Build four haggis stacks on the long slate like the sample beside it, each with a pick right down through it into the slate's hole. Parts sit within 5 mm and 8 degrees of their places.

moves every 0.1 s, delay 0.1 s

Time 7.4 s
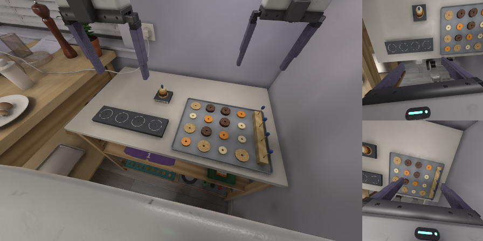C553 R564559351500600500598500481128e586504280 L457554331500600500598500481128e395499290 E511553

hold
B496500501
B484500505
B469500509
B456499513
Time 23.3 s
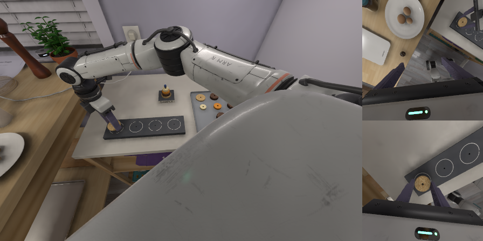C553 R423620331500600500582500443054e496536327 L395554257500600500574500568128e390499183 E458553

hold
hold
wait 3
R500505501
R500510501e498502498
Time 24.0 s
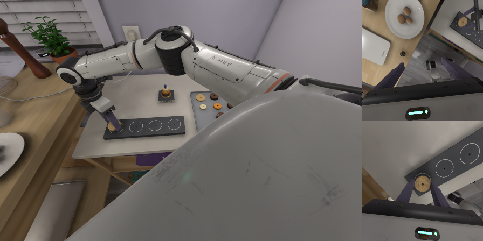C553 R423620332500600500582500443054e496536327 L395554257500600500574500568128e390499183 E458553

R501511500
R500508500
R500506500
R500503500500500500510
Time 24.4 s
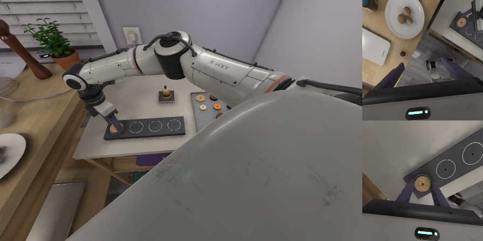C553 R423625332500600500582500443054e495539326 L395555257500600500574500568128e390499183 E458553

hold
hold
R500500500
hold
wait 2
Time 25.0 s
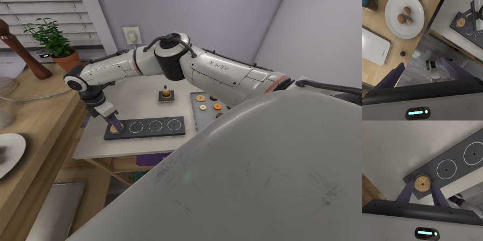C553 R423626332500600500582500443054e495540326 L395555257500600500574500568128e390499183 E458553

hold
hold
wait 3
R501490500
R505480501
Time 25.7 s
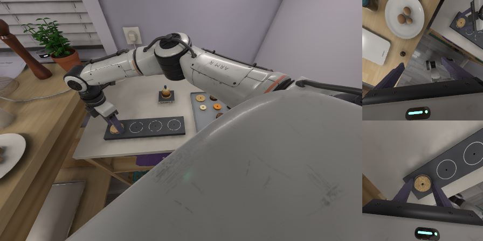C553 R423626332500600500582500443064e495540326 L395555257500600500574500568128e390499183 E458553

R520479503
R536483505500500500495
R547489507e545482527
R552495507
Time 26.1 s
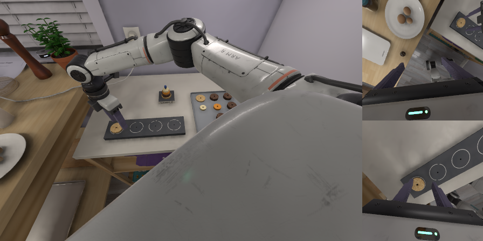C553 R432617333500600501582501443064e505533334 L395555257500600500574500568128e390499183 E458553

R553499507
R553501508
R553502508
R553502507e549494508
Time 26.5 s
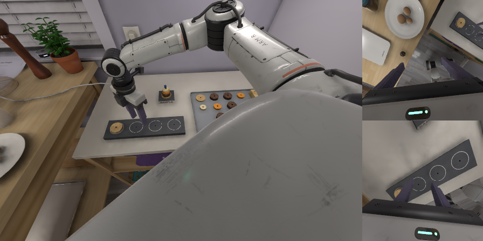C553 R454616337499600501582501443059e527528343 L395554257500600500574500568128e390499183 E458553

R554502507
R553501507
R552501507
R552502508
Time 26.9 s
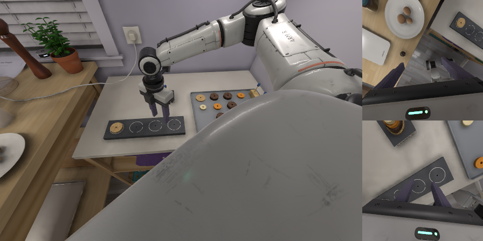C553 R478616340499600500582501443059e550527346 L395554257500600500574500568128e390499183 E458553

R553502508
R553501507
R552501507
R552502507
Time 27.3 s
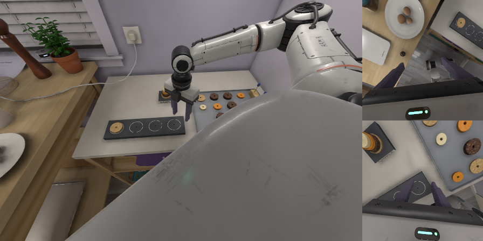C553 R501617343499600500582501443059e575530341 L395554257500600500574500568128e390499183 E458553

R553502508
R553502508
R552503507
R551504507
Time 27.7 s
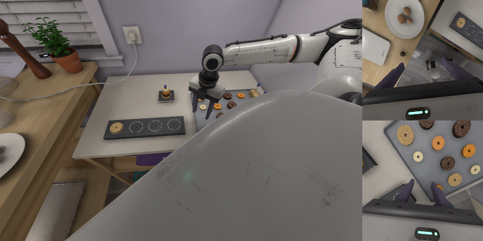C553 R525617347499600500582501443059e597535328 L395554257500600500574500568128e390499183 E458553

R546505507e528514466
R539506506
R527507504
R517507502
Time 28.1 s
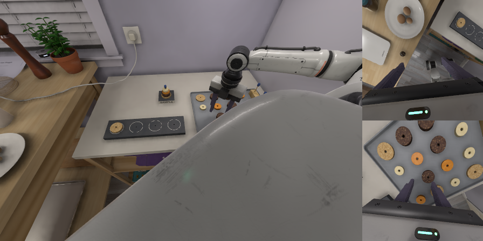C553 R545620350499600500582501443059e610541314 L395554257500600500574500568128e390499183 E458553

R507504502
R502502501
hold
hold
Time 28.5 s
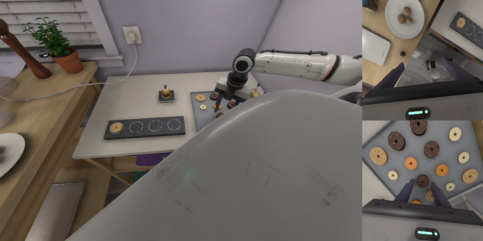C553 R550622351500600500582500443059e612542311 L395554257500600500574500568128e390499183 E458553

hold
R500508500
R500515500
R501515500
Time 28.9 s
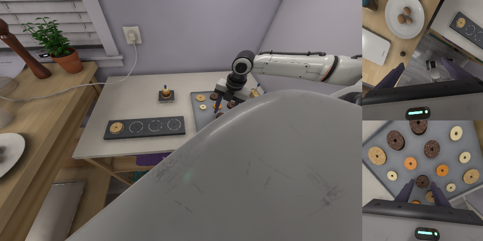C553 R550624351500600500582500443059e612541311 L395554257500600500574500568128e390499183 E458553

R500510500
R500505500
hold
hold
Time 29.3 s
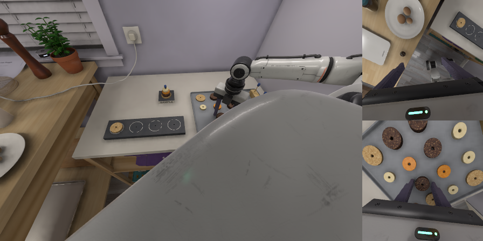C553 R550628351500600500582500443059e611541312 L395554257500600500574500568128e390499183 E458553

R500500500500500500486
hold
hold
hold
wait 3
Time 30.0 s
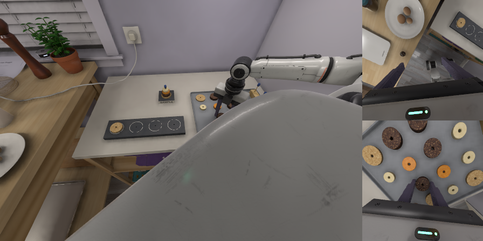C553 R550628351500600500582500443046e611541312 L395554257500600500574500568128e390499183 E458553

hold
R500489500
R497479500
R483475498
R467477495
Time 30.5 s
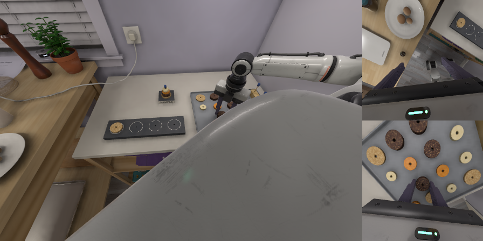C553 R549623351500600500582500443046e612541311 L395554257500600500574500568128e390499183 E458553

R456484493
R450491493
R447496492
R447498493e456485535
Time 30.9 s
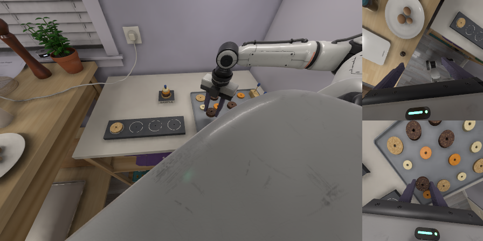C553 R531616348501600500582500443046e601536324 L395554257500600500574500568128e390499183 E458553

R447498493e455483531
R447498493
R447499492500500501500
R447499492
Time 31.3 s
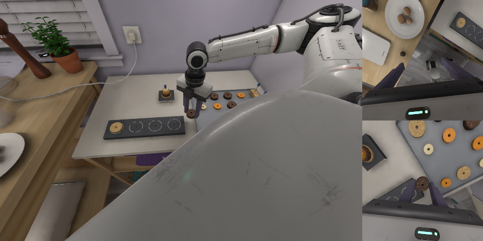C553 R508615345501600500582499443046e580529339 L395554257500600500574500568128e390499183 E458553

R447499492
R447498492e448494510
R447498493e446493505
R447499493
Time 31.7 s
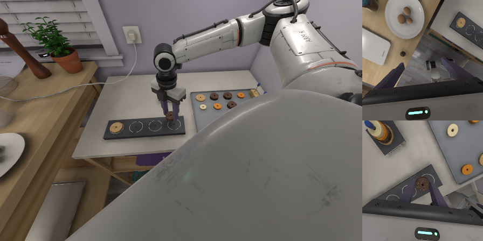C553 R484615341501600500582499443046e556527345 L395554257500600500574500568128e390499183 E458553

R447499493
R447498493
R447499492
R447499492
